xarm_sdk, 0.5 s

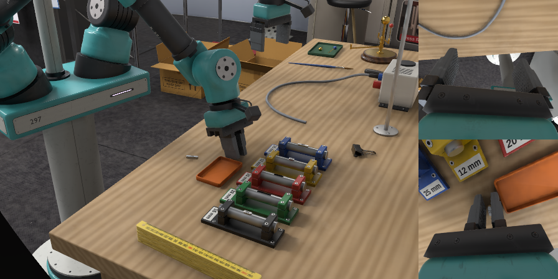R 707 51 20, 31 -1 -95, -1 -100 0, 12. L 563 341 182, 0 0 -100, 0 -100 0, 94. Camera 1302 -602 517, -64 61 -47, 70 72 -1
right.set_servo_cartesian([707.3, 51.3, 19.6, 179.8, -18.3, -0.8])
right.set_gripper_position(112)
left.set_servo_cartesian([562.6, 340.8, 181.7, 179.9, -0.1, 0.0])
left.set_gripper_position(850)

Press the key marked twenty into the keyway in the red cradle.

right.set_servo_cartesian([708.7, 50.9, 21.6, 179.7, -18.4, -0.5])
right.set_gripper_position(0)
left.set_servo_cartesian([562.7, 340.5, 181.7, 179.9, -0.1, 0.0])
